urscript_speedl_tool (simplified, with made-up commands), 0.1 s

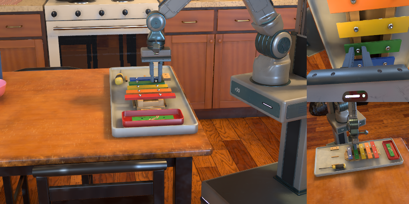R 6 550 1680, 0 100 0, -99 0 -10, 18. Camera 630, 0 36 93, 100 1 0

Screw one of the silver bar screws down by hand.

speedl(in_tool([-0.001, -0.003, -0.009, 0.00, 0.00, -2.24]), a=5)
rq_move(214)
